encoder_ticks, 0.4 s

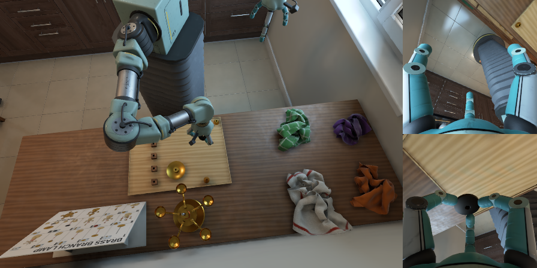R joints 101 72 -123 128 -126 83 70, 348 -357 171, 0 0 -100, -80 61 0, 39, tips 0 -32 133, 21 13 132, -22 13 133. L joints 110 29 -89 99 -112 121 -59, 470 112 426, 0 0 -100, 0 -100 0, 142, tips 0 82 147, 71 -41 147, -71 -41 147. Torso joints 495. Base. Camera 481 -685 1010, -15 36 -92, 94 34 -2
3194,2868,650,3502,617,2992,2847,39,0,-32,133,21,13,132,-22,13,133,3304,2374,1039,3176,773,3425,1372,142,0,82,147,71,-41,147,-71,-41,147,495,0,0,2048

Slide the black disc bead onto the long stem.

3330,2984,678,3352,674,3166,2509,24,0,-29,133,16,10,130,-17,10,130,3304,2374,1038,3176,773,3425,1371,142,0,82,147,71,-41,147,-71,-41,147,495,0,0,2048
